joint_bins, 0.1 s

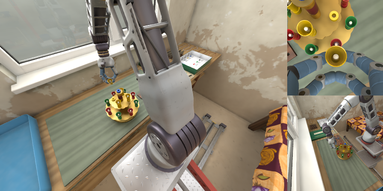R joints 7 30 102 7 62 -69, 764 -39 207, -23 13 -97, 53 85 -1, 17, tips 17 -15 145, 18 18 146, -18 5 141, -18 -4 141. Torso joints 430. Base. Head -43 49. Camera 260 137 617, 48 -45 -76, -68 -73 0

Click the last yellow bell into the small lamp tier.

121 130 128 124 140 115 5 128 128 128 128 128 128 128 128 128 128 128 128 128 128 128 128 128 128
